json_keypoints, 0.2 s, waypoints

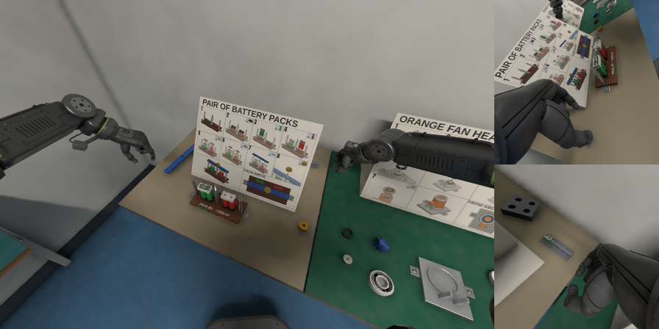R 560 -340 89, -10 37 -93, 94 -26 -20, 8, tips 14 25 90, 15 54 92, 6 36 62, -9 34 56, -18 33 50. L 585 297 157, 0 0 -100, -15 99 0, 25, tips 13 -14 104, 13 -66 105, 5 -37 62, -9 -33 55, -18 -33 50. Base. Camera 133 -6 599, 68 -4 -74, -7 -100 0
{"right": {"points": [571.9, -384.2, 199.8, 546.9, -336.9, 91.5, 573.1, -344.0, 85.9], "thumb": [14.4, 24.9, 90.2], "index": [14.6, 54.0, 91.9], "middle": [5.7, 36.4, 62.5], "ring": [-8.6, 33.5, 55.5], "little": [-17.6, 32.9, 50.0]}, "left": {"points": [585.1, 296.6, 276.5, 581.8, 318.9, 156.5, 588.5, 274.2, 156.5], "thumb": [12.8, -13.5, 104.1], "index": [12.6, -65.6, 105.2], "middle": [5.4, -36.9, 62.4], "ring": [-8.5, -33.4, 55.1], "little": [-17.7, -32.6, 49.9]}, "base": [0.0, 0.0, 0.000]}

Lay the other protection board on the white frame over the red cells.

{"right": {"points": [635.7, -402.5, 185.0, 613.2, -351.9, 77.5, 640.1, -360.0, 71.9], "index": [14.5, 54.1, 91.8], "middle": [5.7, 36.4, 62.6], "ring": [-8.8, 34.1, 54.7], "little": [-17.3, 32.9, 50.0]}, "left": {"points": [585.2, 296.3, 276.5, 581.7, 318.9, 156.5, 588.6, 274.1, 156.4], "thumb": [12.8, -13.3, 104.1], "index": [12.6, -65.7, 105.2], "middle": [5.7, -36.9, 61.5], "ring": [-8.6, -33.4, 55.3], "little": [-18.1, -32.7, 49.2]}}
